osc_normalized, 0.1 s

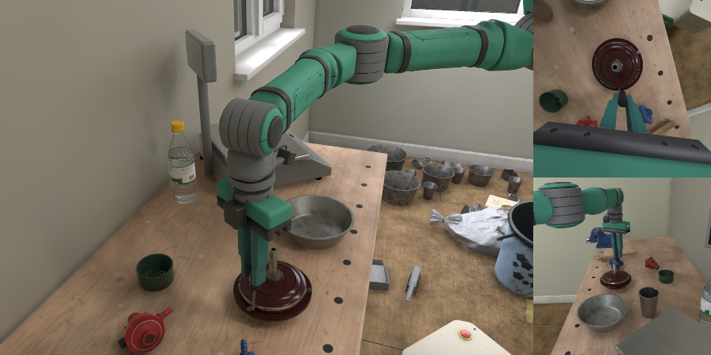R 27 757 133, 0 0 -100, -98 -20 0, 17. Camera -455 1011 637, 75 -43 -50, -50 -87 1

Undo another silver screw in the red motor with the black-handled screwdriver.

[-0.001, 0.000, 0.003, 0.000, -0.001, -0.304, 0.87]
